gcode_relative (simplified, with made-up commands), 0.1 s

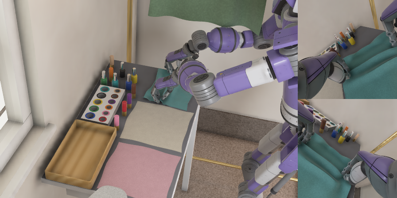R 504 -210 18, 0 0 -100, 100 1 0, 0, tips 15 42 123, 26 48 125, 4 52 124, -13 47 122. L 503 -24 14, 0 0 -100, -100 -1 0, 1, tips 16 -50 121, 21 -64 125, 4 -66 124, -12 -63 122. Base. Camera 205 1520 1281, 18 -76 -63, -96 -26 4

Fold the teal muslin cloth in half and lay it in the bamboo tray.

T1 G91 G1 X0.0 Y0.0 Z1.0
T1 M100 (thumb) 0.0 -1.0 1.0
T1 M100 (index) 0.2 0.6 1.2
T2 G91 G1 X0.6 Y-0.8 Z1.0 A0.0 B0.0 C0.0 S0.0
T2 M100 (thumb) 0.0 2.0 1.0
T2 M100 (index) 0.0 -1.0 1.0
